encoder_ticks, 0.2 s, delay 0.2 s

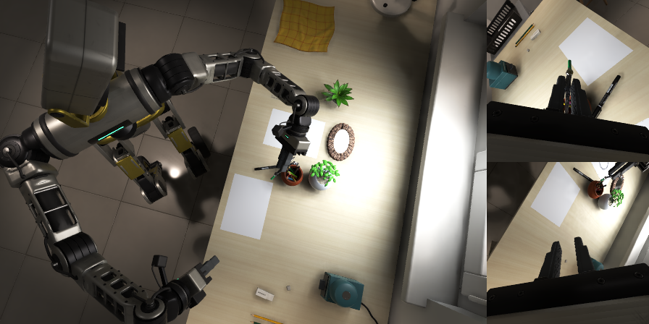R joints 85 1 -46 51 -94 98 -138, 538 59 1032, -9 58 -81, -10 80 59, 23. L joints -10 52 33 107 -82 83 -100, 401 380 898, 51 -61 -61, -78 -2 -62, 11. Torso joints 325. Camera 481 195 1803, -17 9 -98, 50 86 0
3020,2056,1526,2630,982,3162,481,23,1937,2645,2426,3269,1114,2993,913,11,325

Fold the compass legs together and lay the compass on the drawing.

3022,2056,1526,2629,982,3162,481,23,1877,2625,2546,3209,1121,3041,1015,0,324
